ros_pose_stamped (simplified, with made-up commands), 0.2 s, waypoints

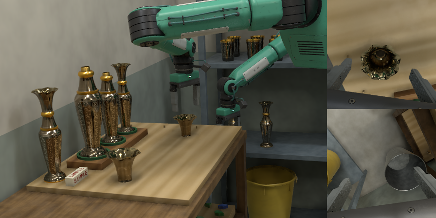R 561 -127 746, 0 0 -100, 0 100 0, 110. L 501 213 954, 0 1 -100, 3 100 1, 103. Base. Camera -692 1599 1394, 67 -71 -24, -74 -67 -6
right_pose: {position: {x: 0.5612, y: -0.1271, z: 0.7463}, orientation: {x: -0.002, y: 1.000, z: 0.001, w: 0.000}}
right_gripper: {position: 0.1100}
left_pose: {position: {x: 0.5008, y: 0.2131, z: 0.9543}, orientation: {x: -0.016, y: -1.000, z: -0.003, w: 0.002}}
left_gripper: {position: 0.1027}
base: {forward: 0.0000, left: 0.0000, turn_left: 0.000}

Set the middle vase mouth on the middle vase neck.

right_pose: {position: {x: 0.5614, y: -0.1267, z: 0.7458}, orientation: {x: 0.000, y: 1.000, z: -0.001, w: -0.001}}
left_pose: {position: {x: 0.5007, y: 0.2116, z: 0.9401}, orientation: {x: -0.016, y: -1.000, z: -0.002, w: 0.000}}
base: {forward: 0.0008, left: 0.0004, turn_left: 0.000}
